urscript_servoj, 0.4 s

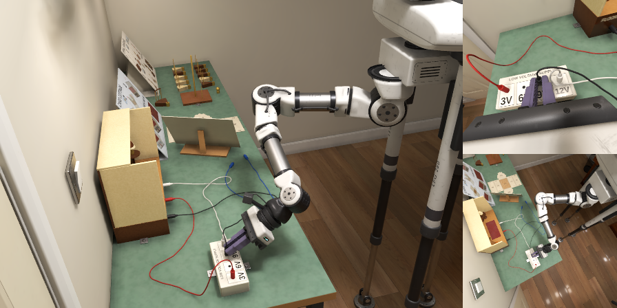R joints 20 93 -111 118 -154 80 107, 753 270 882, 81 10 -58, 13 -99 1, 11. Torso joints 652. Base. Camera 767 1101 1680, -4 -86 -52, -99 9 -7
servoj([0.3436, 1.6202, -1.9388, 2.0563, -2.6798, 1.4001, 1.8628])
rq_move(231)
set_torso([0.652])
set_base([0.000, 0.000, 0.0000])

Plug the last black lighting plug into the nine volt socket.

servoj([0.3413, 1.6076, -1.9493, 2.0453, -2.6830, 1.3903, 1.8633])
rq_move(255)
